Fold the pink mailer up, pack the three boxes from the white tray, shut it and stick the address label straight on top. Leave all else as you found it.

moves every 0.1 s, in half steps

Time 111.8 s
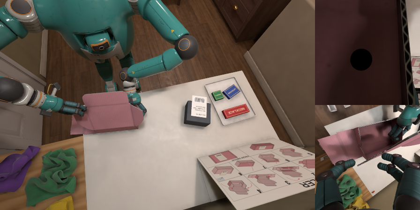C570 R414645293539592499592461493062t500461640i512543643m488537641e322599319 L475679296516558420598499519004t500513629i512492629m488491627e531610352

R458494476t500491506i500501500m500510503 L501500506497498499500
R458492476t500499502i500497502m500502503 L501500506i500512492m500517488
R454494476t500496501i500503502m500506502e474484522
R448498479t500495501i500507504 L500500504497498502500
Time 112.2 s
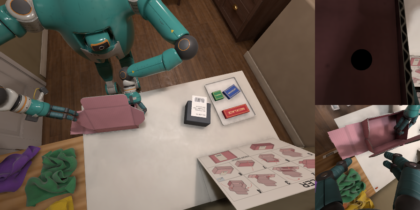C570 R404644288539592499592461493078t500453645i512548646m488547646e317597324 L475678297517557420598498520004t500513629i512492629m488491627e531610352

R448498482t500495501i500505502 L500500504
R449500484
R459498489i500499500
R473500493
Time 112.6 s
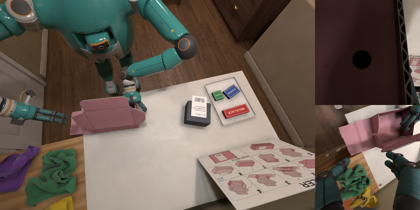C570 R394644285539592499592461493084t500449646i512550647m488550646e311595329 L476678297517557420598499520004t500513629i512492629m488491627e531610352

R486500496 Lt500483490m500517487
hold
hold
Rt500501500m500499500
R500500507496496500500t500509496i500492496m500490495
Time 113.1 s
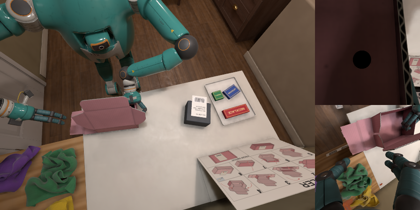C570 R393644285539592499592461493083t500449646i512550647m488550646e310595330 L476678297517557420598499520004t500513629i512492629m488491627e531610352

R499500519490492503500t500512492i500489493m500488492 Lm500517485
R500500535482488506500t500510492i500487488m500486486
R500502547476484507500t500508490i500487487m500488488 L498502501497500499500
R501502553472482507500t500510491i500489491m500489493
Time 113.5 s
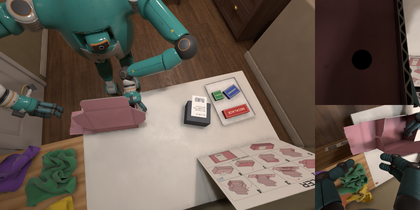C570 R393644292536593491593465506053t500463636i512533635m488532633e307592334 L475678297517557420598499520004t500513629i512492629m488491627e531610352

R507502552470482508500t500508493i500490496m500490498
R531500545470486508500i500491499m500488500
R555500535470492508500t500503499i500487500m500487500
R577502524469498507500t500504500i500489500m500494500 L500502500
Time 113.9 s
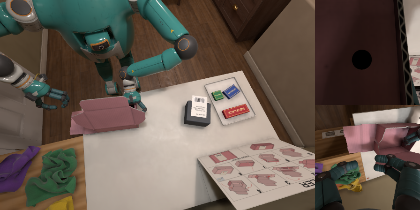C570 R400644301532591473594474523031t500471629i512521631m488519631e308592333 L475678297518557420598498520004t500513629i512492629m488491627e531610352

R591500516470502504500t500507500i500494499m500494499e586530417
R599500507476502503500t500513500i500496499e610528415
R600500501482502501500t500506500i500499499m500499499e616526425 Lt500484491i500511493m500518484
R600502497487502501500t500503498i500494498m500495498
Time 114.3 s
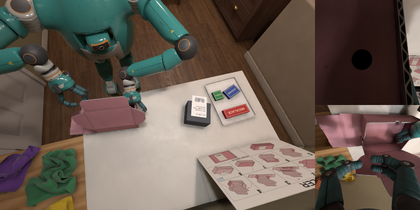C570 R421644303529585456595481526015t500482630i512514630m488514630e330598315 L475679297518557420598499520004t500513629i512492629m488491627e531611352

R596504494487502501500t500501500i500499500m500499500
R591504486488502500500t500504501
R585504478491500501500t500505498i500498499m500498499
R570506466496500500500t500510494i500492496m500492496
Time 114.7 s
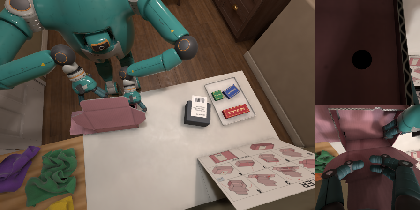C570 R441644299528581448595484526010t500485629i512512630m488512630e353602307 L475678297518557420598499520004t500513629i512492629m488491627e531611352

R559506454t500501500i500501501m500501501
R549508446
R541510443m500506503
R532510444
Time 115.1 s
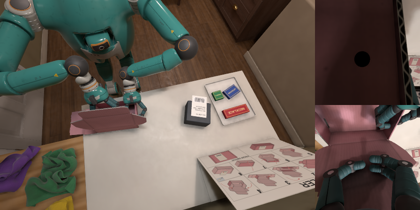C570 R452646288527581448595485526008t500486629i512512630m488511630e362604306 L476679297518557420598499521004t500513629i512492629m488492627e531611352

R523510445m500503501e516500500 Li500511494m500518483
R519510449m500503501
R516508456499500498500
R511508471
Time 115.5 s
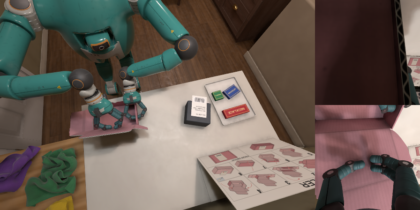C570 R457648277528581448595484526010t500486629i512513631m488513630e366604306 L476679297518557420598499521004t500513629i512492630m488492627e531611352

R508506486
R512508509506498499500
R518512531513498499500m500502502
R529518553522498499500
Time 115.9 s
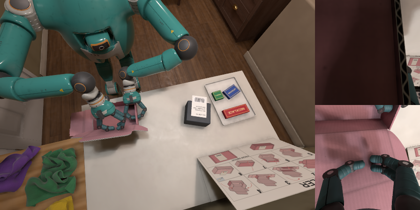C570 R459650279529583452595482526010t500486629i512513631m488514630e368606306 L475679297518557420598499521004t500513629i512492630m488492627e531611352

R542522564528498497500m500501502
R555526558533498497500
R563528549535498500500
R564528539535498500500m500499499
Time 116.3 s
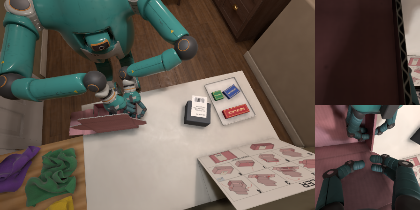C570 R471656292530591473594475523011t500486629i512513631m488515632e378610307 L475678297518557420598499521004t500513629i512492630m488492627e531611352

R562526531531498498500
R546522519522498499500m500498499
R529512513515498498500
R513504506 Lt500484491m500518482
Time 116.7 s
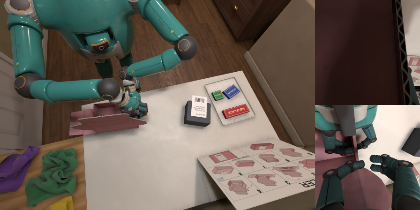C570 R481660297531595491594471519010t500486629i512513631m488513631e389613310 L475678297518557420598499520004t500513629i512492630m488492627e531611352

hold
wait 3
R499500498
R498502497
hold
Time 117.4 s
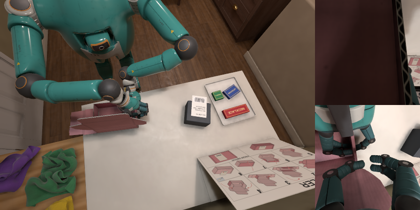C570 R481661297532594491594470519010t500486629i512513631m488513631e389614310 L475678297517557420598499520004t500513629i512492630m488492627e531611352

hold
hold
R500506500
R497516499
R495526499
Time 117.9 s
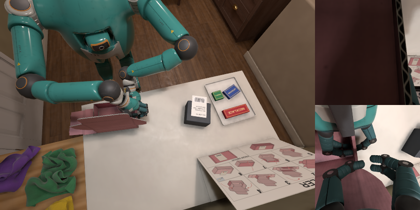C570 R481662297532594491594470519010t500486629i512513631m488513631e388615310 L475678297517557420598499520004t500513629i512492630m488492627e531611352

R494530497e493510500
R495530499
R496526500
R496520500
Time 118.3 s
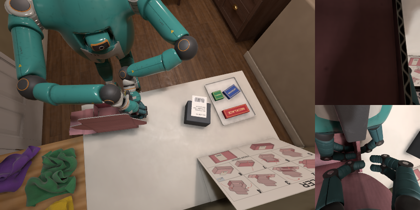C570 R480668296532594491594470519009t500487628i512513631m488513631e387617310 L475679297518557420598499520004t500513629i512492630m488492626e531611352

R496520500
R496522500t500497504
R496522500
R497522499t500493507
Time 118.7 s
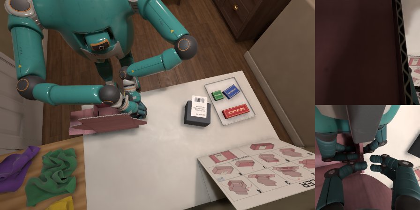C570 R479669296532594491594470519004t500491624i512513631m488513631e386618310 L475679297517557420598499520004t500513629i512492630m488492626e531611352

R498522501t500491508 Lt500484492i500510494m500518481
Rt500489510
Rt500488511
Rt500487512
Rt500485512
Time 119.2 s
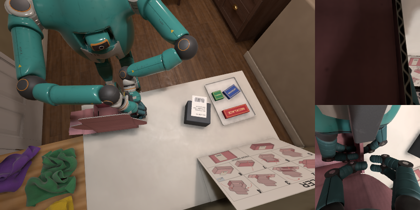C570 R479669296532594491593470519004t500491625i512513631m488513631e386618310 L475679297517557420598499520004t500513630i512492630m488492626e531611352

Rt500484513
Rt500483513
R498526501t500482513
R497530499t500481513
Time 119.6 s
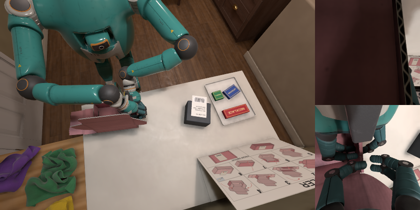C570 R479669296532594491593470519006t500490627i512513631m488513631e386618310 L475679297518557420598499520004t500513630i512492630m488492626e531611352

R496536500t500480512 Lt500487494i500508496m500514489
R496538500t500479513 Lt500496498i500503499m500506496
R496540500t500478513 Lt500501500i500499500m500499500
Rt500477514 Lt500502500i500498500m500498500
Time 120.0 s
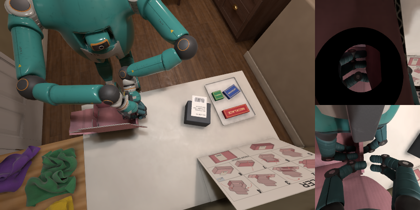C570 R479669296532594490593470519006t500490627i512513631m488513631e386618310 L475679298518557420598499521007t500515630i512491630m488491627e531611352

R496538500t500476514
Rt500475514
hold
Rt500475513 Lt500500499
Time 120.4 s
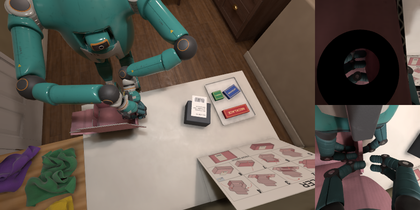C570 R479669296532594490593470519008t500488628i512513631m488513631e386618310 L475679298518556419598499521009t500516630i512490630m488490627e531611352

Rt500475513
R497540499
hold
Rt500476512
Rt500475513
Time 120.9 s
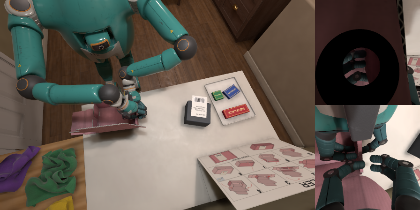C570 R479669296532594490594470519009t500486628i512513631m488513631e386618310 L475679298518556419598499521009t500516629i512490630m488490627e531611352

Lt500503500i500495499m500496500
R496540498503502498500t500476512 Lt500509501i500487500m500487502
Lt500508500m500487503
R495542499503500498500t500477512 Lt500505500m500492503e513526513
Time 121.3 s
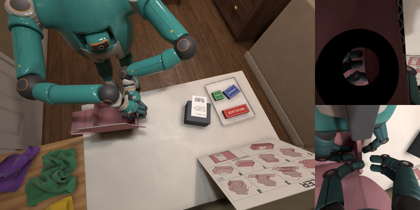C570 R479668296533594490593469519010t500485628i512513631m488513631e386618310 L475678298518556419598499521026t500523630i512480630m488480628e531611352

Le522554529
Rt500478512 Li500499500e523566535
Le518568538
Le513570539
